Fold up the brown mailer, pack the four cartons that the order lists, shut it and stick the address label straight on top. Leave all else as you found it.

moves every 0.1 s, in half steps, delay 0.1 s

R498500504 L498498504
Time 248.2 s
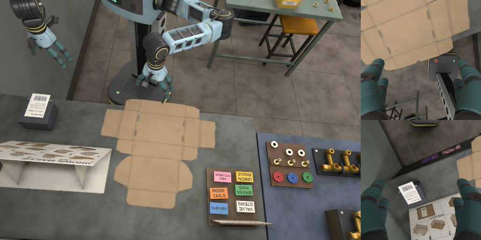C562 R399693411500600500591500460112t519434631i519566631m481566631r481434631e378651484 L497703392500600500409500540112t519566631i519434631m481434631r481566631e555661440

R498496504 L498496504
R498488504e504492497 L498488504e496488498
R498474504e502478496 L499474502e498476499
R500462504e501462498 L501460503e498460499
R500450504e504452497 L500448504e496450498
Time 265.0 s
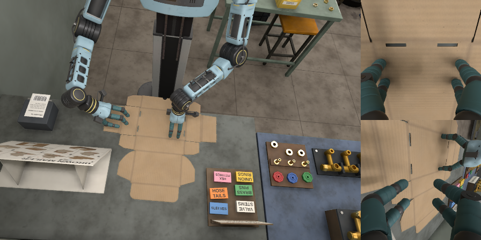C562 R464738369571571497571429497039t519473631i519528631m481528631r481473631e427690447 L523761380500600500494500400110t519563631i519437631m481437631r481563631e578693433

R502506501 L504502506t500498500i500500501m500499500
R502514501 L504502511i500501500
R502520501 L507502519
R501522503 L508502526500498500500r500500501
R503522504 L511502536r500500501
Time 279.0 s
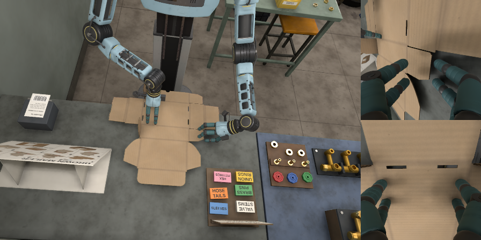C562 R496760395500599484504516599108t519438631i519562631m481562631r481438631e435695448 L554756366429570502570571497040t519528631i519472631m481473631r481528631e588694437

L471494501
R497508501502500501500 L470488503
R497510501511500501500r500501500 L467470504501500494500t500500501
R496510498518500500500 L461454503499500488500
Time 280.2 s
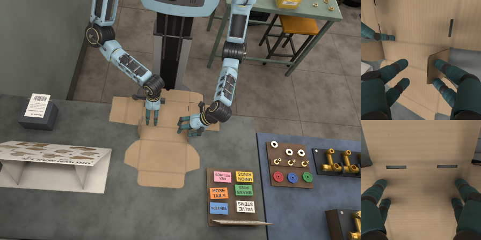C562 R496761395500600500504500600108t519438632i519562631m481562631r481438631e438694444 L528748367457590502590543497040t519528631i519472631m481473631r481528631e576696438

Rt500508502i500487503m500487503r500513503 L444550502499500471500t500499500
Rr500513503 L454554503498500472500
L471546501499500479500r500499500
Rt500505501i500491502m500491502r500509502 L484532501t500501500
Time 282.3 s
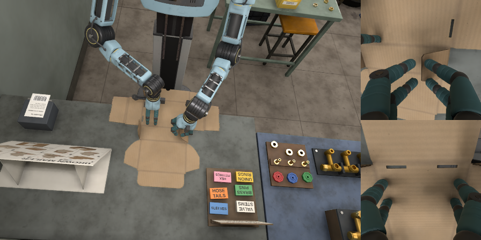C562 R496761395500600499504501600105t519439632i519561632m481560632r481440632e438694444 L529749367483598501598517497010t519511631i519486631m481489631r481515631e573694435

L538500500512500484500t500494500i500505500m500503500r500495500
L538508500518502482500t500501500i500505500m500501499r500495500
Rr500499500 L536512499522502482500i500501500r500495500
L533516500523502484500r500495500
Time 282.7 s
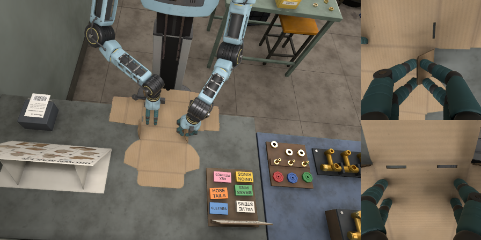C562 R496761395501600499504501600105t519439632i519560632m481560632r481440632e438694444 L535749367493599508600508497002t518507631i519489632m481490632r481509631e573691430

L528512498521502488500t500494498i500509496m500510496r500493497
L521508503511500492500t500483492i500524487m500524487r500480488
L511502510494500495500t500476486i500534477m500534477r500470478
L507498519474500499500t500476485i500535475m500536474r500467475
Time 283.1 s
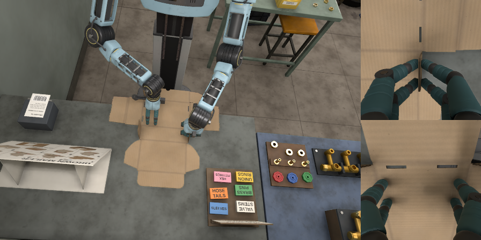C562 R496761395501600499504501600105t519439632i519561632m481561632r481440632e438694444 L540751367499599516600501497000t518505630i519492630m481492630r481505630e572689427

L504494529456500499500t500477485
L503492537445500500500
L502494543437500501500e560548617
L502498543437500503500t500478486e558538621
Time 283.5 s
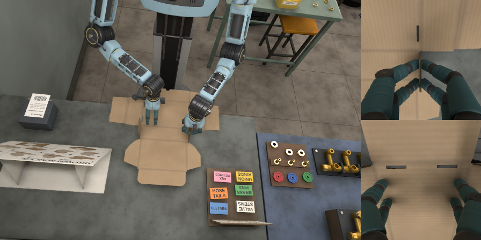C562 R496761395501600499503501600105t519439632i519561632m481561632r481440632e438694444 L540750370500600493600500497000t518505630i519493630m481493630r481505630e581697442

L500502542437500503500
L500506542435500502500
L500510542435500502500
L500514542435500502500
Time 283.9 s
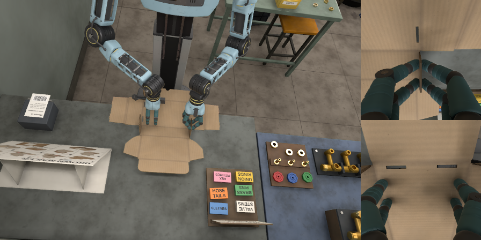C562 R496761395501600499503501600105t519439632i519560632m481561632r481440632e438694444 L541749376499590457600500497000t518505630i519493630m481493630r481505630e591701461

L501518540435500502500i500533477
L500522538435500502500
L501526536435500502500
L498524528447502504500
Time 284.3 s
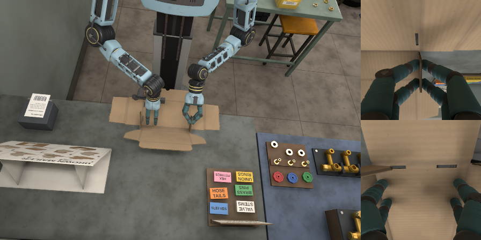C562 R496761395501600500503500600105t519439632i519560632m481560632r481440632e439694444 L541750382499568427600500498000t518505630i519493630m481493630r481505630e595700477

L496518518468502502500
hold
hold
hold
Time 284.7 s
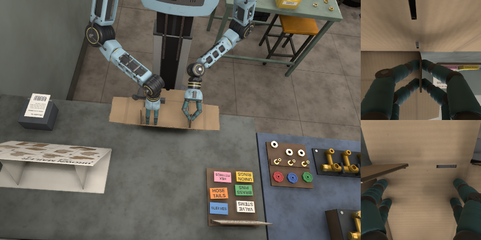C562 R496761395500600500503500600105t519439632i519560632m481560632r481440632e438694444 L541752385497553415600500497000t518505630i519493630m481493630r481505630e594699482

hold
L502500487520498501500t500482490i500527484m500528483r500475483
L500492476542498500500t500494497i500510495m500510495r500491495
L499490469558500499500t500501500i500499500m500499500r500501500
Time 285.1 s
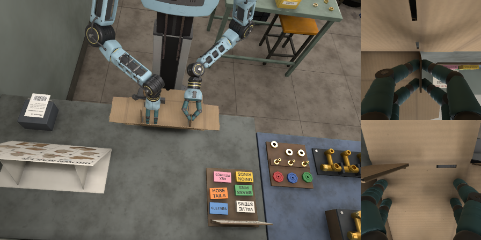C562 R496761395501600500503500600105t519439632i519560632m481560632r481440632e439694444 L541751384499560420600500498000t518506630i519493630m481492630r481506630e594699480

L497490465564502500500t500503500i500497500m500497500r500503500
L496488467564502500500t500504500i500495500m500495500r500505500
L494476475560502500500t500518500i500481500m500483500r500519500
L499444502550504506500t500520500i500480500m500482500r500520500
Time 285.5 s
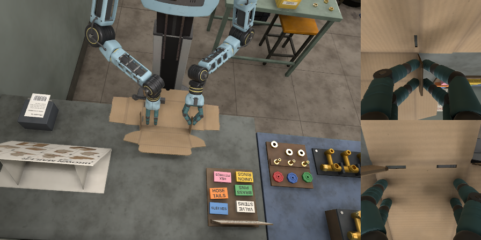C562 R496761395501600499503501600105t519439632i519560632m481561632r481440632e438694444 L541749379499585447600500498012t518514630i519486630m481485631r481513631e591701466

L508422530541506513500t500514500i500486500r500515500
L521430554535508528500i500494500m500494500r500507500
L534452569534510540500t500501501i500499501
L543476573533512551500
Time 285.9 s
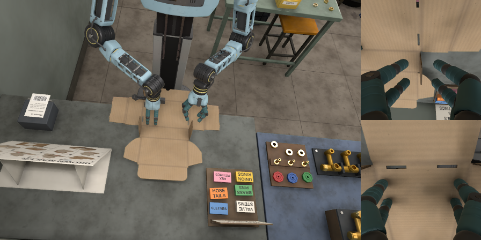C562 R496761395501600499503501600105t519439632i519561632m481561632r481440632e438694444 L543740384489593465599511496039t518528630i519472630m481473631r481527631e596700465

L546486575531512555500e559476566
L547492573531512555500e552474567
L547496573531512555500
L547506578531512555500
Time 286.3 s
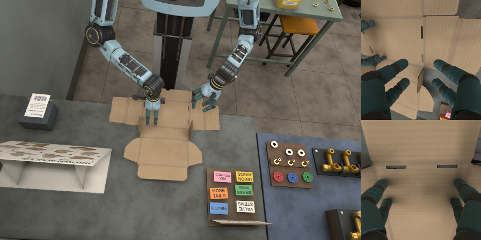C562 R496761395500600499503501600105t519439632i519560632m481561632r481440632e438694444 L550737397458589485591542494039t518528631i519472631m481472631r481528631e605695476

L547518582528510553500
L544542585520506543500
L537566584512504530500
L527588573507502519500e488490549
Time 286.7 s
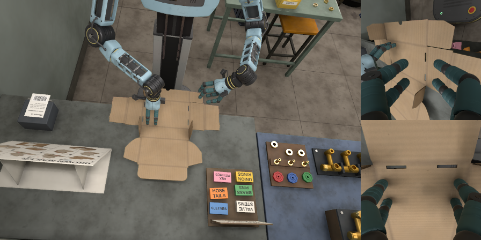C562 R496761395500600499503501600105t519439632i519560632m481561632r481440632e438694444 L557741412434575500575566497039t518528631i519472631m481472631r481528631e609691487

L516600559e478502532
L488598539
L463582522
L452536508
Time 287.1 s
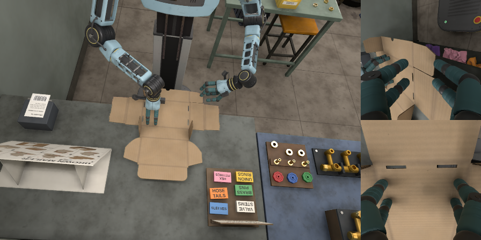C562 R496761395500600499503501600105t519439632i519560632m481561632r481440632e438694444 L557759421429570502570571498039t518528631i519472631m481472631r481528631e604692491

L454488503
L462450500
L466434502500500496500
L457436502500500487500
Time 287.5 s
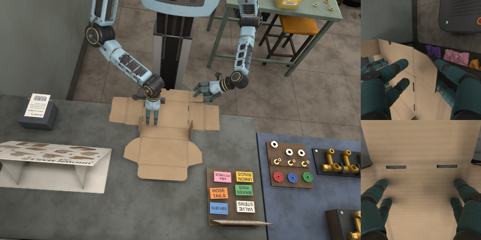C562 R496761395500600499503501600105t519439632i519560632m481561632r481440632e438694444 L551756421430571502571570498040t518528631i519472631m481472631r481529631e604692492

L444442502500500478500t501500499
L432456503499500471500e479512492
L424470502498500466500e466522484
L421486502498500466500t500499500e455528474
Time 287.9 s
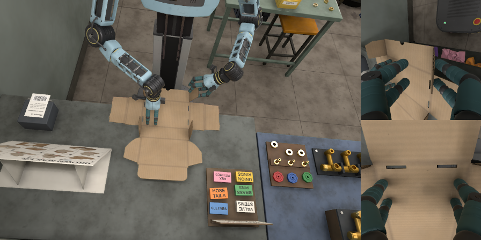C562 R496761395500600499503501600105t519439632i519560632m481561632r481440632e438694444 L541747422442581502581558498040t519529631i519472631m481472631r481529631e601694491

L420502502498500466500r500498501e447530468
L424518502498500468500e441530465
L428532501498500468500
L437546501499500469500
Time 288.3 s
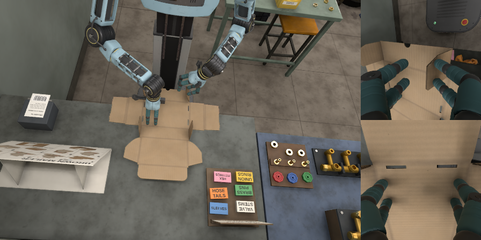C562 R496761395500600499503501600105t519439632i519560632m481561632r481440632e438694444 L530749422457590501590543497040t519528631i519472631m481472631r481529632e592699486

L449556500499500471500r500497499
L464550501500500478500
hold
L509484500500500500500
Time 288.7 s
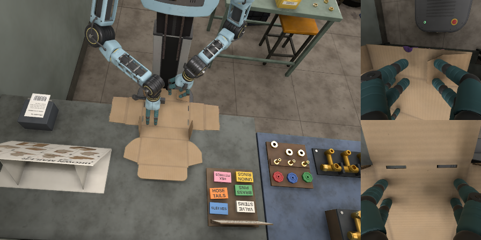C562 R496761395501600499503501600105t519439632i519560632m481561632r481440632e438694444 L522757422472596501596528497040t519528631i519472631m481472631r481527631e584701481

L535444501500500509500
L558416499500500518500
L574408498500500522500r500501500e560478533
L589418494497500525500e566470538
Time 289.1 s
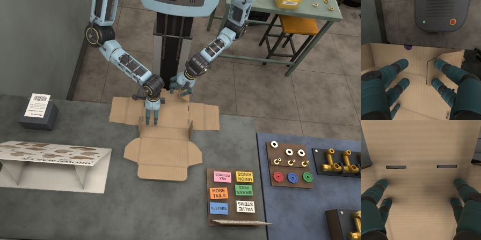C562 R496761395501600499503501600105t519439632i519560632m481561632r481440632e438694444 L527748422467594500594533498040t519528631i519472631m481472631r481526631e591699484

L603434489495498524500r500502500e568464543
L613458481490494522500e568458548
L618480474484492519500e561454549
L621498469480490515500e550456548
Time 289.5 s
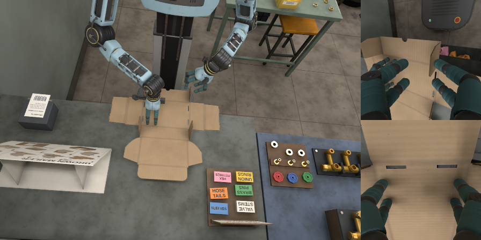C562 R496761395500600499503501600105t519439632i519560632m481561632r481440632e438694444 L547738419453588495588547498039t519528631i519472631m481472631r481528631e602693492

L622510467479490512500e537460544
L616530471482490509500e525470532
L609552476486492507500e516480518
L594574485491494505500e508492506
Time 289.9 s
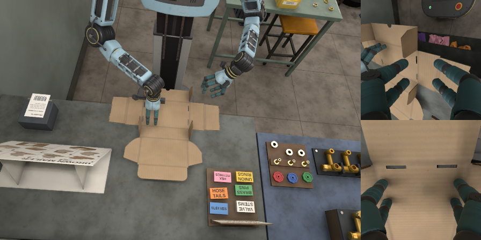C562 R496761395500600499503501600105t519439632i519560632m481561632r481440632e438694444 L567742414448583483585553497039t519528631i519472631m481472631r481528631e608687498

L578592490e502502492
L553606496e493514483
L522610500e482522478
L479586503
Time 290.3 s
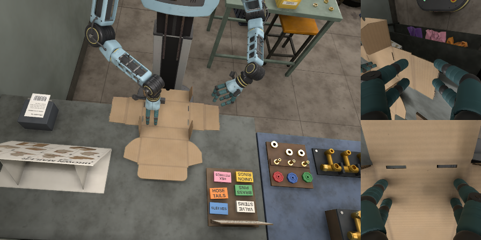C562 R496761395500600499503501600105t519439632i519560632m481561632r481440632e438694444 L577756412446582481584554498039t519528631i519472631m481472631r481528631e607689495

L443546504499500497500
L445484503
L463434503499500497500
L473402501500500496500
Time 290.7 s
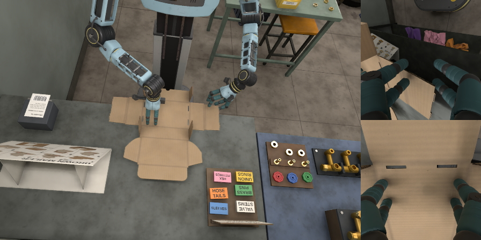C562 R496761395500600499503501600105t519439632i519560632m481561632r481440632e438694444 L570762413447583480584553497039t519528631i519472631m481472631r481529631e604690496

L466394502500500491500e507486519
L451396501501500485500r500498500e499496511
L437402503500500482500e491506500
L423412503499500479500r500497500e485516486
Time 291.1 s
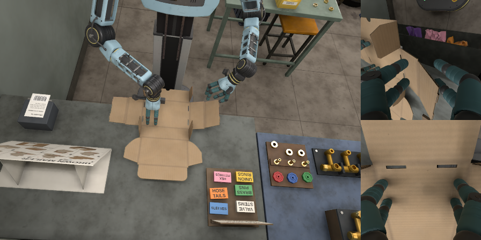C562 R496761395500600499503501600105t519439632i519560632m481561632r481440632e438694444 L563743413454587480588547498039t519528631i519472631m481472631r481530631e605689498

L412422503499500479500e476526471
L402438502500500478500r500496500e464536459
L394452503499500479500r500496500e450542447
L388468502499500479500e437544441
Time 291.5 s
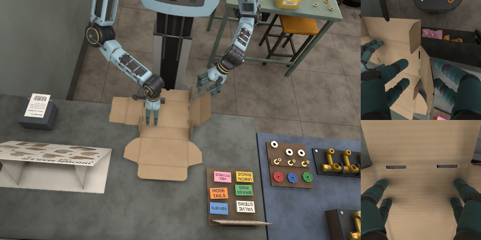C562 R496761395500600499503501600105t519439632i519560632m481561632r481440632e438694444 L547732414466592480594534497039t519528631i519472631m481472631r481529631e599694492

L386482503499500479500e426542441
L386500503500500482500e421536443
L390510503499500484500r500497499e423528452
L421510502e444516469
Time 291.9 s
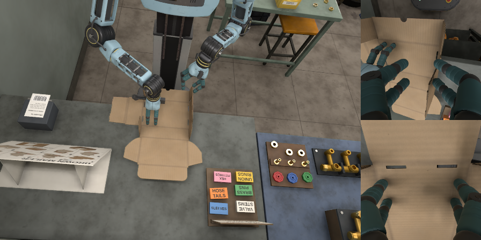C562 R496761395500600499503501600105t519439632i519560632m481561632r481440632e438694444 L531731414476595480597524498039t519528631i519472631m481472631r481528632e586701483

L459506503500502496500
hold
hold
hold
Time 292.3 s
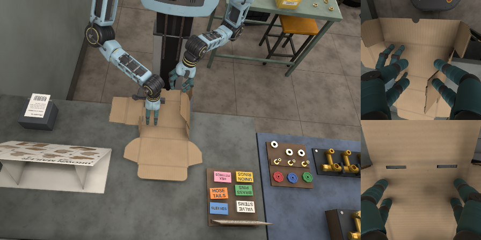C562 R496761395500600499503501600105t519439632i519560632m481561632r481440632e438694444 L524732414479596480598521497039t519528631i519472631m481472631r481527631e583702481

hold
Lr500499500
L500502500
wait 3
R496510503 L501486521t500512500i500488500m500488500r500513500
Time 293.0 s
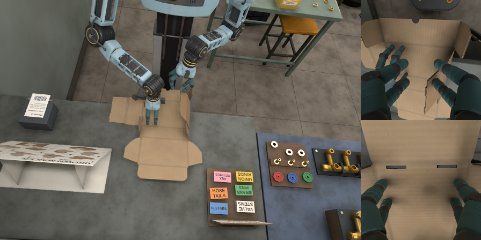C562 R496761395501600499503501600105t519439632i519560632m481561632r481440632e438694444 L524732414479596480598521497040t519528631i519472631m481472631r481527631e583702481

L502472543499504497500t500524500i500476500m500476500r500529499
R496512503 L501470554497520492500t500533500i500466500m500466500r500544496
R496514503 L503482550495540487500t500526500i500472499m500471500r500542492
L503498537493556481500i500482499m500482499r500526494
